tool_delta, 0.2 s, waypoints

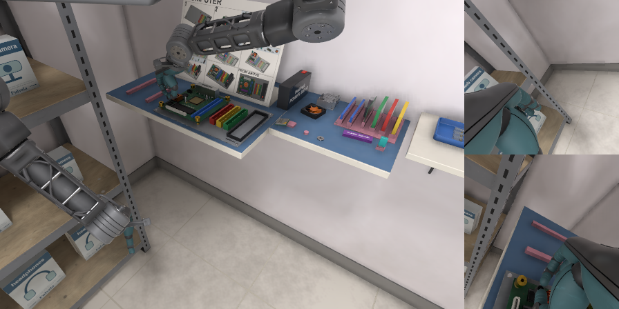R -204 448 825, 2 100 -1, -64 2 77, 1, tips 18 34 107, 19 56 108, 7 45 64, -10 42 58. L -307 732 498, 0 100 -1, 34 -1 -94, 96, tips 15 12 123, 21 -106 124, 4 -106 125, -13 -107 122. Camera 1364, 0 64 77, 100 0 0

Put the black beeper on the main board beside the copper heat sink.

R499500505500500500499t500504498i501496498m500500500r500500500 L500500500
